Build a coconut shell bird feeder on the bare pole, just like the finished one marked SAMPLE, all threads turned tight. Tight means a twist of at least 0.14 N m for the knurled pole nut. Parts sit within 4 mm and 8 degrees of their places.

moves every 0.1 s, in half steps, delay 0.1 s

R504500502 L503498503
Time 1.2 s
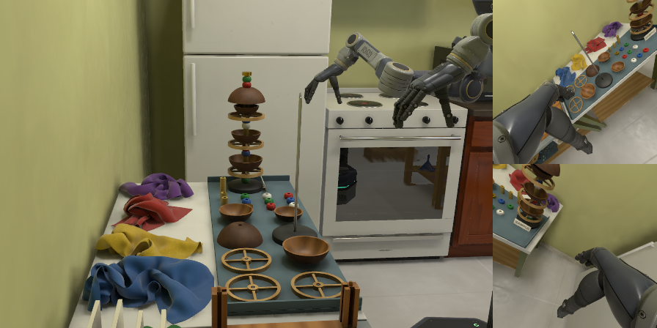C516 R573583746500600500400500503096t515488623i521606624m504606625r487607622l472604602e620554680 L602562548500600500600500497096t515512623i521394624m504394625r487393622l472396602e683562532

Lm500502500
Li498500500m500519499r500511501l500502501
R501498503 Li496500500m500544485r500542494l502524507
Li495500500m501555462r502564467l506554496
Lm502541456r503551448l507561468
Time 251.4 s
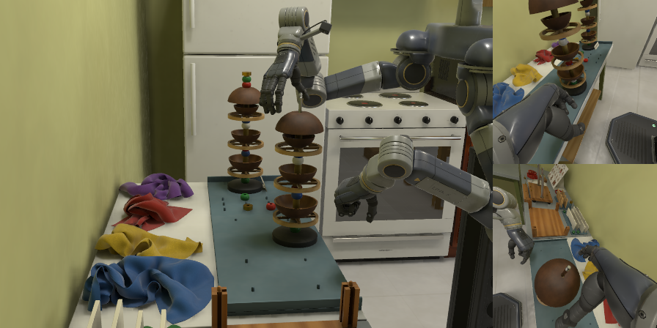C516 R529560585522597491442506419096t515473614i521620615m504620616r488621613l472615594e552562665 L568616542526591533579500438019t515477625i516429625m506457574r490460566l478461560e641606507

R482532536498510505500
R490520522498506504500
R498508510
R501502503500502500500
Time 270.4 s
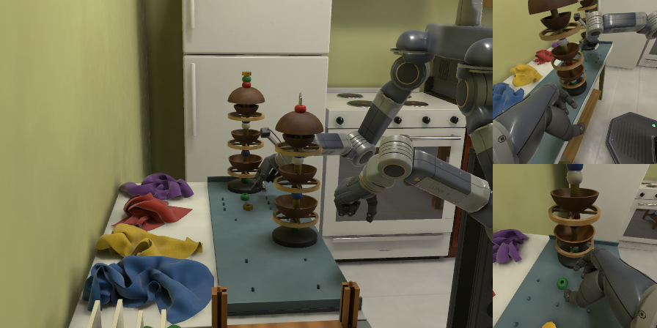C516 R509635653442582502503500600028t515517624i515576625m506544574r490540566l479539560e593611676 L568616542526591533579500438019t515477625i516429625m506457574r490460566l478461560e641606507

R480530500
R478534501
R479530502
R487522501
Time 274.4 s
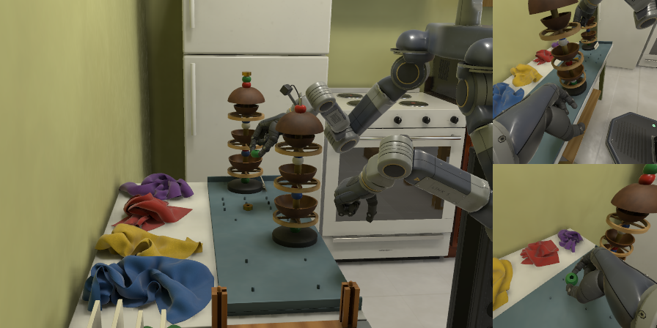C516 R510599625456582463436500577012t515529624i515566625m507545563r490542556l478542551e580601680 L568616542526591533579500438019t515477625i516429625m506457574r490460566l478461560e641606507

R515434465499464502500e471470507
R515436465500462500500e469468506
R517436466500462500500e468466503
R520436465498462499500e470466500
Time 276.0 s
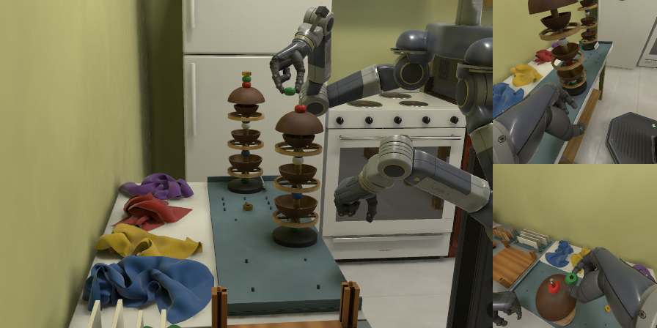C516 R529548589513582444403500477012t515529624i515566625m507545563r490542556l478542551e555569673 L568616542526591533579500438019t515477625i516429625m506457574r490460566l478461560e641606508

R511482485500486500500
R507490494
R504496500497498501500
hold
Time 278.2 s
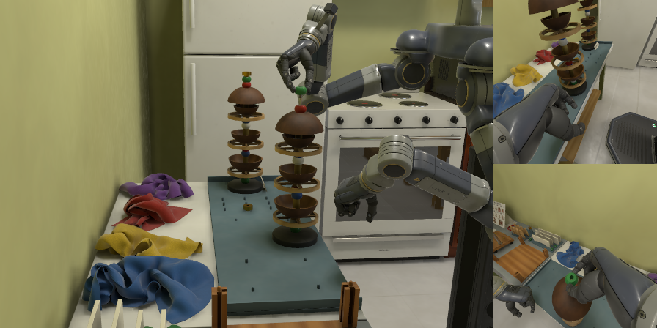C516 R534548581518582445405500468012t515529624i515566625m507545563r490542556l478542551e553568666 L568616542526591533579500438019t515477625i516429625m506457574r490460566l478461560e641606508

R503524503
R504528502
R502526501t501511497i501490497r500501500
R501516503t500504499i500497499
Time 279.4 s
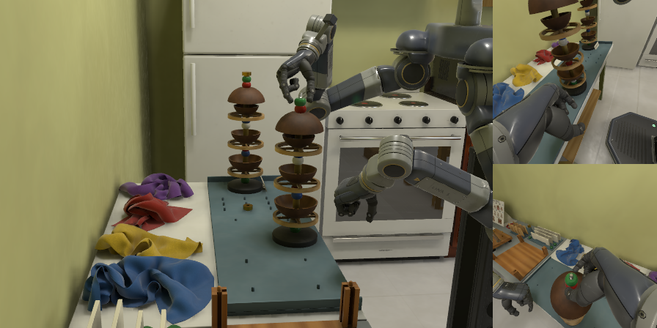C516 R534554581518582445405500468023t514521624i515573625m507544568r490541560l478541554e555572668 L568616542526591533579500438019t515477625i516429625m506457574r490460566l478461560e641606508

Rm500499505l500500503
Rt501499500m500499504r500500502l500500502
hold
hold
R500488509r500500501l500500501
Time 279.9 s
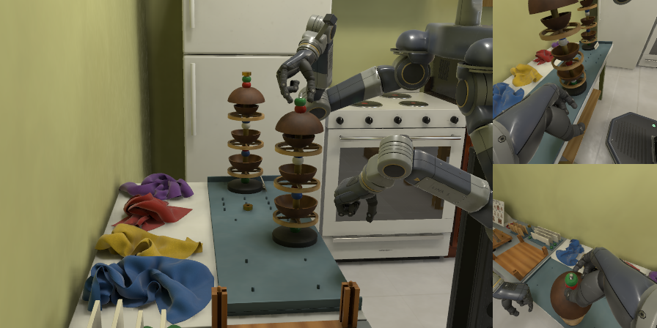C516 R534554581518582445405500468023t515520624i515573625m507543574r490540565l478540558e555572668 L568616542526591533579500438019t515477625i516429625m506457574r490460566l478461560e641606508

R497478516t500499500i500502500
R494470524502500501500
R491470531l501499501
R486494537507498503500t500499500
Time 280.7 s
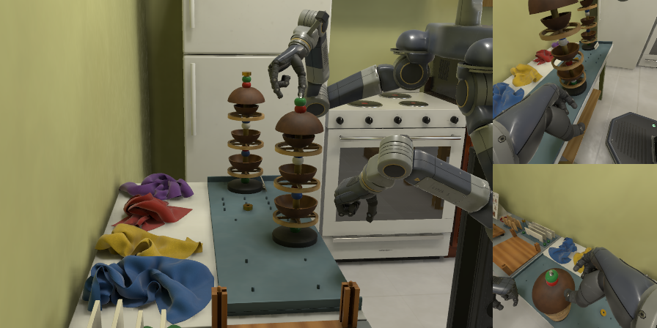C516 R528555592516587453406499466026t515519624i515575625m507543574r490540566l479539560e556571674 L568616542526591533579500438019t515477625i516429625m506457574r490460566l478461560e641606508

R470586548522494510500e531536540
R470586548520494509500e533538534
R470586548518494508500
R470586548518494508500
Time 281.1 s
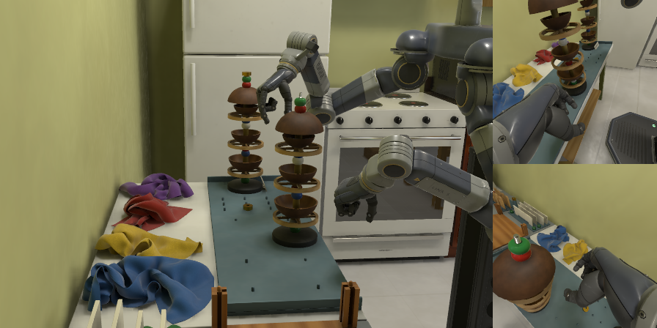C516 R521574603512594469408499461026t515519624i515575625m507543574r490540566l479539560e563580682 L568616542526591533579500438019t515477625i516429625m506457574r490460566l478461560e641606508

R472586549518496508500
R472586549518496508500
R472588549516496507500e539532521
R473588547516496509500e537528521
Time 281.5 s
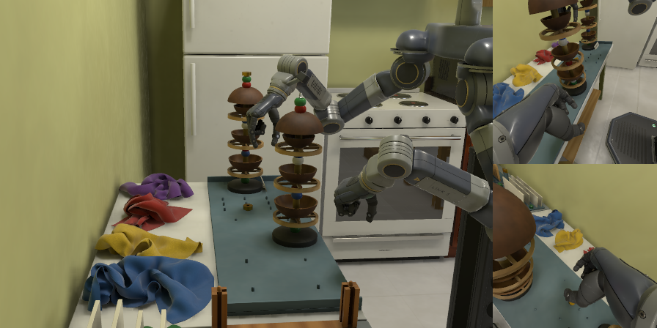C516 R513593614508598482410500457026t515519624i515575625m507543574r490540566l479539560e571588687 L568616542526591533579500438019t515477625i516429625m506457574r490460566l478461560e641606508

R475588548516496509500
R475590546515496506500
R478590540513496506500
R483588534511498505500
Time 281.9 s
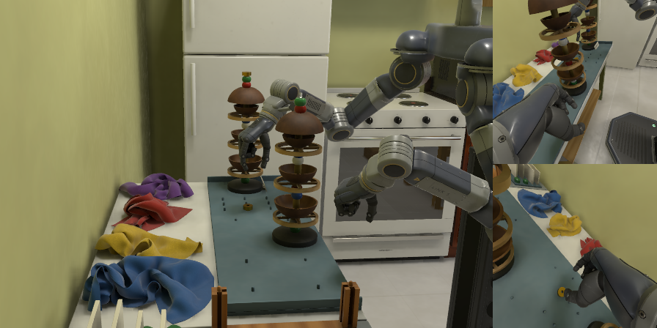C516 R507613625503600494411500454026t515519624i515575625m507543574r490540566l479539560e579595690 L568616542526591533579500438019t515477625i516429625m506457574r490460566l478461560e641606507

R489580524509498504500
R494558513e520514500
R498536505501500503500
R501516503
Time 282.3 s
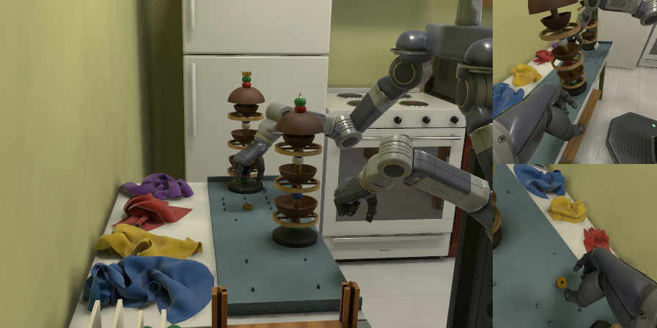C516 R504630630501600500412501452026t515519624i515575625m507543574r490540566l479539560e585600690 L568616542526591533579500438019t515477625i516429625m506457574r490460566l478461560e641606507

hold
hold
hold
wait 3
R502512501
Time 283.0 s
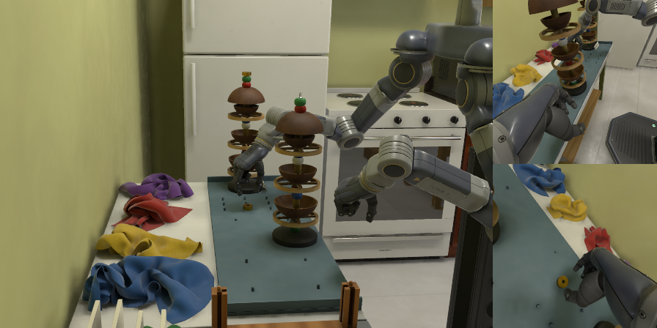C516 R504632631500600500412500453026t515519624i515575625m507543574r490540566l479539560e586601690 L568616542526591533579500438019t515477625i516429625m506457574r490460566l478461560e641606508

R500524500
R500536500
R503542499
R502538501
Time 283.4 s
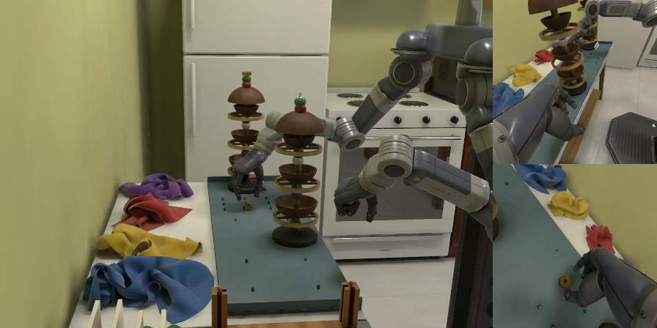C516 R503637631500600500412500453026t515519624i515575625m507543574r490540566l479539560e588602689 L568616542526591533579500438019t515477625i516429625m506457574r490460566l478461560e641606508

R502528501
R502514501
R502504501
hold
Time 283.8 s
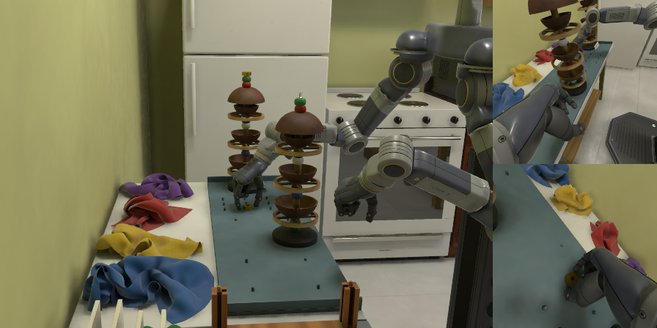C516 R503644630500600500412500453026t515519624i515575625m507543574r490540566l479539560e590604687 L568616542526591533579500438019t515477625i516429625m506457574r490460566l478461560e641606508

Rt500504500i500497500
Rt500505500i500496500
Ri500496500
Rt500504500i500496500
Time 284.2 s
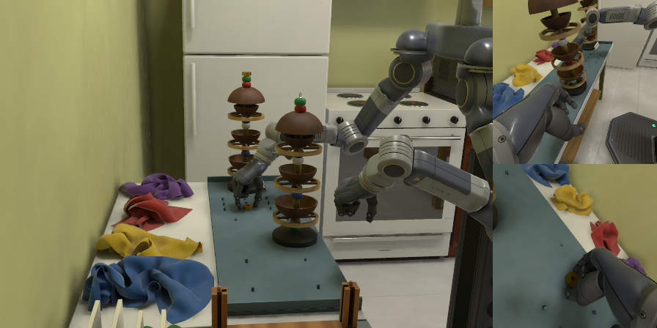C516 R503644631500600500412500453021t515522624i515573625m507543574r490540566l479539560e590604687 L568616542526591533579500438019t515477625i516429625m506457574r490460566l478461560e641606508

Rt500503500i500496500
Rt500503500i500496500
Rt500504500i500496500
Ri500496500
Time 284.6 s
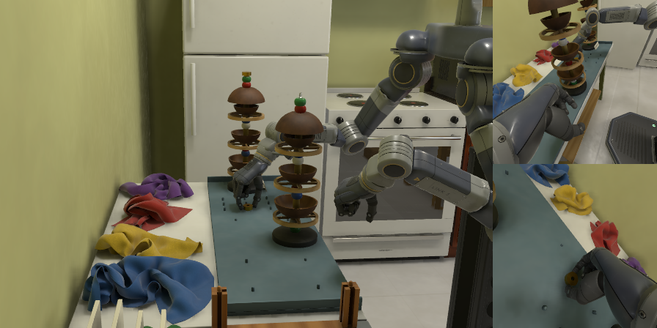C516 R503644630500600500412500453014t515526624i515568625m507543574r490540566l479539560e590604687 L568616542526591533579500438019t515477625i516429625m506457574r490460566l478461560e641606508

Rt500504500i500496500
Rt500503499r500500499
Rt500508498i501492498m500500498r500500497l500500498
Rt501513496i502487496m500500497
Ri502486496m500500497r500500497l501500497
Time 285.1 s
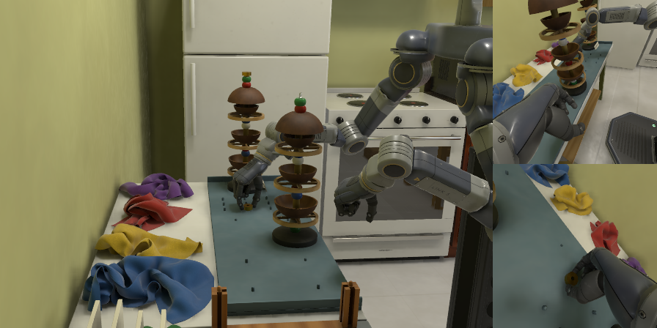C516 R503644630500600500412500453012t515528624i515566625m507543573r490540565l479539559e590604687 L568616542526591533579500438019t515477625i516429625m506457574r490460566l478461560e641606508

Rt501514496i502486496m500500497r500500497
Rm500500497r500500497l501501497
Rm500500497r500500497
Rm500500497r500500497l500500498
Rt501511497i502490497l500500499
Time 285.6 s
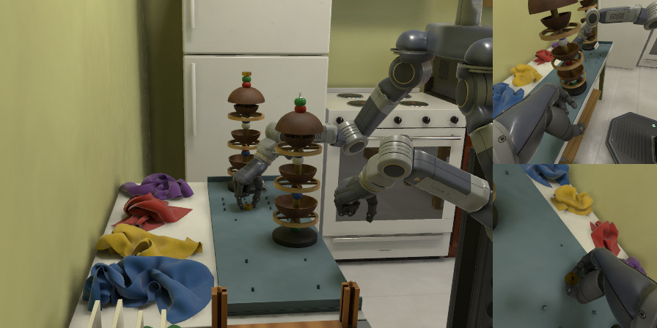C516 R503644631500600500412500453011t515528624i515566625m507543568r490540561l479540555e590604687 L568616542526591533579500438019t515477625i516429625m506457574r490460566l478461560e641606508

Rt500504499i500496499m500500501r500500501
Rt500499500i500501500l500500501
Rt500498500i500502500
Rt500497500i500503500
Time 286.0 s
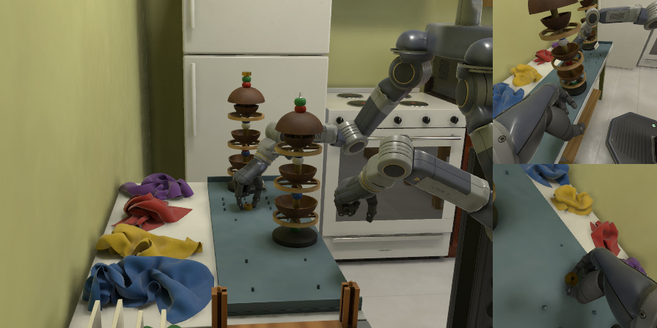C516 R503644630500600500412500453013t515527624i515567625m507543568r491540560l479540554e590604687 L568616542526591533579500438019t515477625i516429625m506457574r490460566l478461560e641606508

Rt500497500i500503500
Rm500500501
Rt500498500m500500503r500500502l500500502
Rt500498500m500500504l500500503
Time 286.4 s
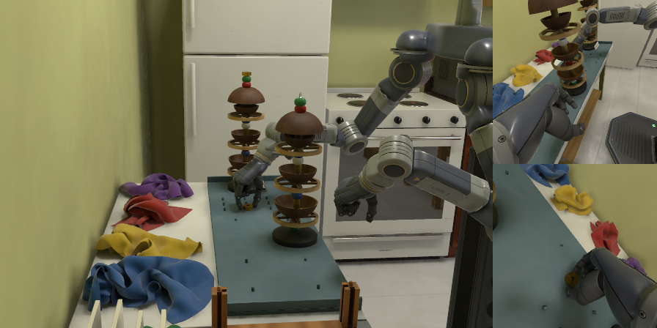C516 R503644630500600500412500453018t515524624i515570625m507543569r491540561l479540555e590604687 L568616542526591533579500438019t515477625i516429625m506457574r490460566l478461560e641606508

Rm499500504l500500504
Rr500500502l500500502
Rl500500501
Rm500500501r499500502l500500501
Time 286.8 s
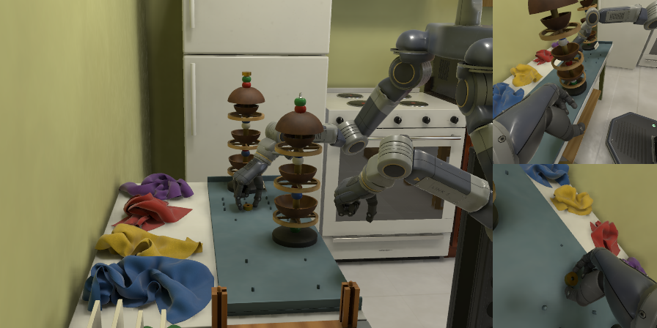C516 R503644631500600500412500453020t515523624i515571625m506543573r491540564l478539559e590604687 L568616542526591533579500438019t515477625i516429625m506457574r490460566l478461560e641606508

Rr499500502
R502498501500502500500
R502498501500508500500r500500501
R503500499500516500500
R503500499500522500500
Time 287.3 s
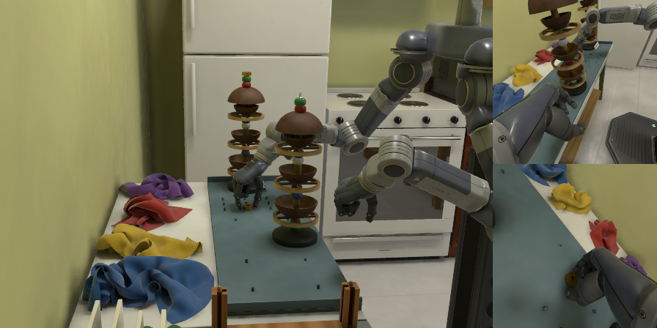C516 R503644631500600500410500456020t515523624i515571625m506543574r490540566l478539560e590604687 L568616542526591533579500438019t515477625i516429625m506457574r490460566l478461560e641606508

R503498499499524502500
R502498501499524502500e501504492
R504500502500518500500
R502498501502512501500
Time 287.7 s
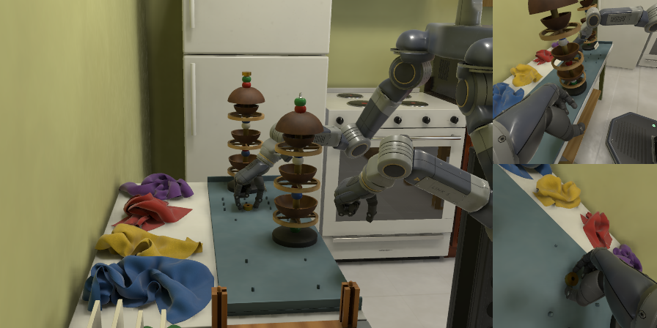C516 R503644630500600500404500473020t515523624i515571625m506543574r490540566l478539560e591606684 L568616542526591533579500438019t515477625i516429625m506457574r490460566l478461560e641606508

hold
hold
hold
Rt500504500i500495500
hold
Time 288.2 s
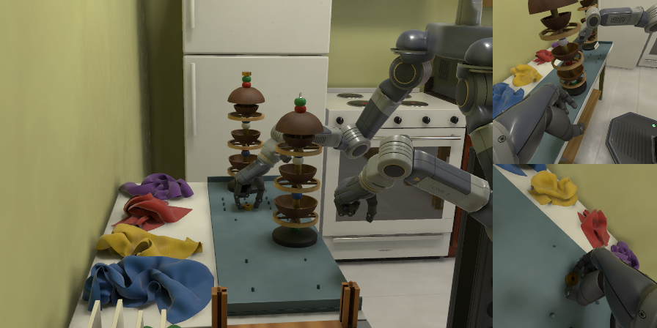C516 R504644630500600500403500476020t515523624i515571625m506543574r490540566l478539560e591606684 L568616542526591533579500438019t515477625i516429625m506457574r490460566l478461560e641606508

Ri500495500
Rt500503500i500495500
Rt500501500i500497499
Rt501506499i501492498m500500499r500500499l501500499
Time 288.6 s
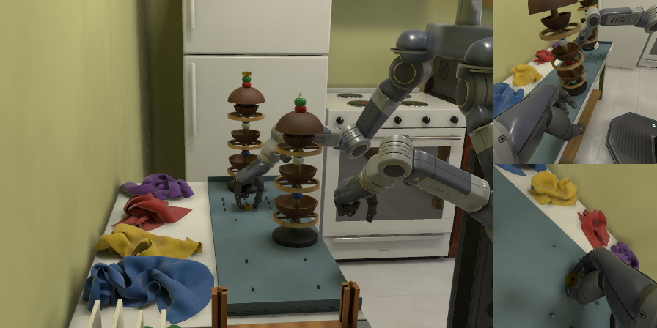C516 R503644630500600500403500476014t515526624i515567626m506543574r490540566l478539560e591606684 L568616542526591533579500438019t515477625i516429625m506457574r490460566l478461560e641606508

Rt501512497i502488496m500500497r500500497l501500497
Rt501514496i502487496
Rt501514496i502486496m500500497r500500497
Rm500500497r500500497l501500498
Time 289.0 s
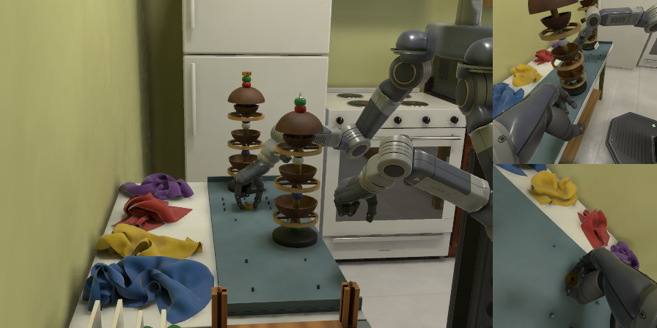C516 R504644630500600500403500476012t515527624i516565625m506543571r490540563l479539557e591606684 L568616542526591533579500438019t515477625i516429625m506457574r490460566l478461560e641606508

Rt501513497m500500497l501500498
Rm500500497r500500497l500500498
Rm500500497r500501497l500500498
Rt500507499i500493499m500500499r500500499l500500499
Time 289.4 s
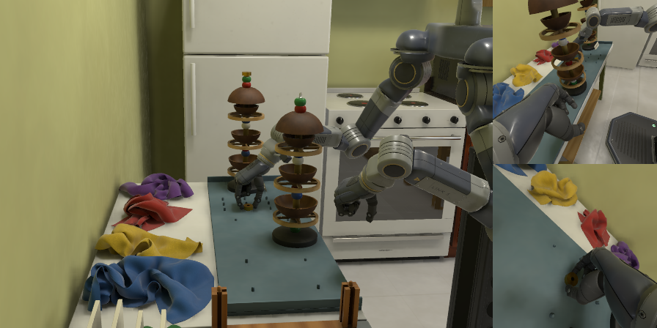C516 R504644630500600500403500476012t515527624i516565625m506543567r490540560l479540555e591606684 L568616542526591533579500438019t515477625i516429625m506457574r490460566l478461560e641606508

Rt500500499i500501500m500500502r500500502l500500501
Rt500499500i500501500m500500502r500500502
Rt500497500i501502500
Ri500502500
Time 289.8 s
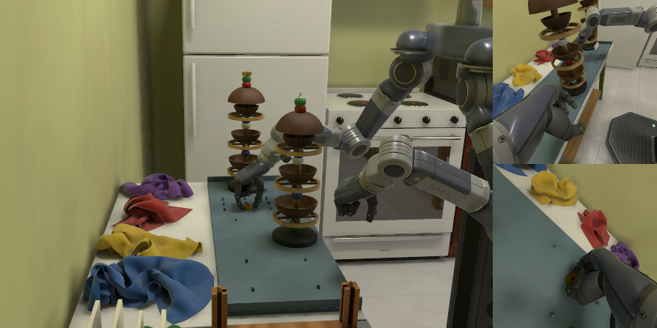C516 R504644630500600500403500476015t515526624i515568625m506543568r490540561l478540555e591606684 L568616542526591533579500438019t515477625i516429625m506457574r490460566l478461560e641606508

hold
Ri500502500m500500502r500500502l501500501
Rt500499500i500502500m500500504l500500502
Rm500500505r500500502l501499502
Rt500499500r500500502l500500502
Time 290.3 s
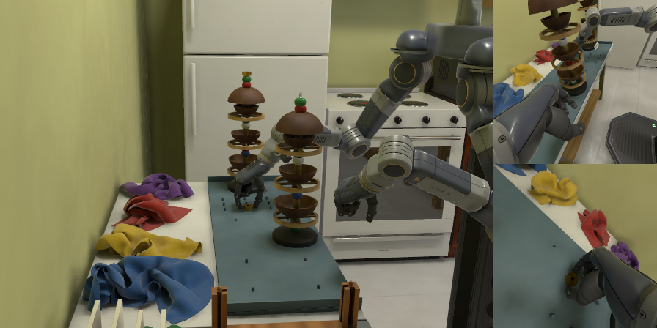C516 R504644630500600500403500476018t515524624i516571625m506543571r490540563l479539557e591606684 L568616542526591533579500438019t515477625i516429625m506457574r490460566l478461560e641606508

Rt500499500r500500502l500500502
Rr500500502
Rr500500502
R502498501500498500500m500500501
R502498501500494500500
R504500502500486500500
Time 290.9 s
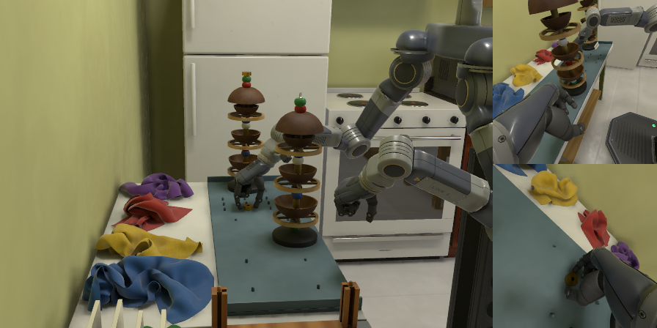C516 R504644630500600500403500475020t515523624i516571625m506543574r490540566l478539559e591606684 L568616542526591533579500438019t515477625i516429625m506457574r490460566l478461560e641606508

R504500502498476499500
R502498501498476499500
R502498501500482500500
R504500502500490500500
